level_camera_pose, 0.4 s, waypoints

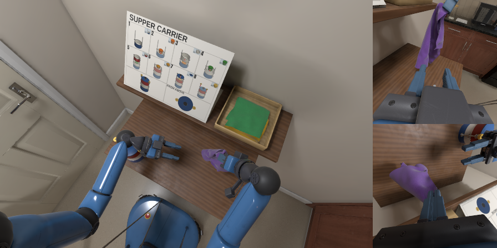R 150 690 158, -31 83 46, -88 -44 20, 2. L -29 784 201, 93 34 -17, -18 -1 -98, 39. Base. Camera 1037, 2 92 40, 100 -2 0
R538672289469583546412456520002 L493696300593534483482499402039 B500500500

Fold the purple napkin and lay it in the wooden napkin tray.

R538672289469583546412456520003
